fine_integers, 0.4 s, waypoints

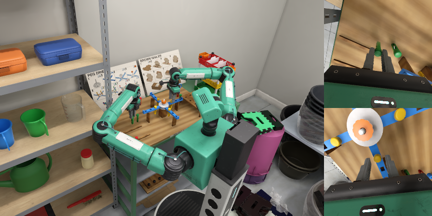R 525 -246 140, 1 0 -100, 93 -36 1, 34. L 596 63 102, 2 -1 -100, 15 -99 1, 17. Base. Camera -418 921 1166, 53 -60 -60, -71 -70 7
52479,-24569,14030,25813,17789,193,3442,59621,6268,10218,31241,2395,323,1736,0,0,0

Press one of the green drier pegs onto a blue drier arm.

54615,-31708,14353,26738,16393,181,3442,58358,2000,19514,29961,9195,202,38,3,-7,2
